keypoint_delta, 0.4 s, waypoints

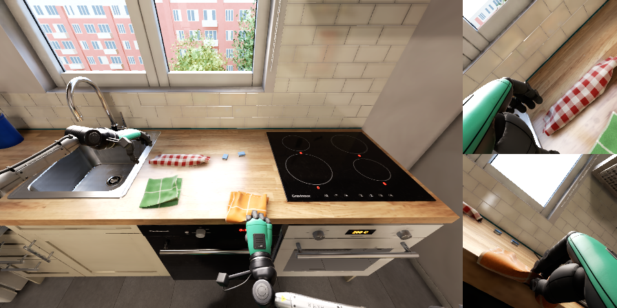R 64 560 323, -1 64 77, 1 -77 64, 0, tips 14 40 125, 21 55 127, 4 55 127, -13 51 122, -28 52 109. L -346 425 534, 6 97 23, -24 24 -94, 73, tips 15 -3 125, 21 -90 125, 4 -91 126, -13 -91 122, -28 -93 108. Base. Head 0 39. Camera 733, 0 63 77, 100 0 0

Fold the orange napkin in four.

R500500501499525478500473521t501484499i500516498m501516498r500519500l500520500 L500501499500499507499500498t500500500i500500500m500500500r500500500l500500500 B500500500 E501500
